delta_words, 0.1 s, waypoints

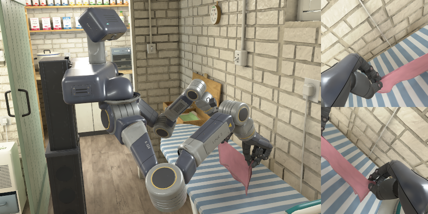R 289 457 932, -4 100 9, 89 -1 46, 0, tips 20 45 122, 28 57 127, 6 45 121, -10 43 56, -22 42 50. L 247 457 1148, 2 99 -11, -97 0 -23, 0, tips 19 -31 124, 22 -45 124, 6 -44 124, -10 -43 56, -22 -42 51. Base. Camera 651, -1 26 96, 100 3 0

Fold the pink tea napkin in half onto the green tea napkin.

R left 16 away 67 cw 1t499522490i491481493m499496497r500499501l501500501 L left 18 down 1 away 77 tipaway 0t499476491i496512494m498510494r500500500l501501501 B500499500
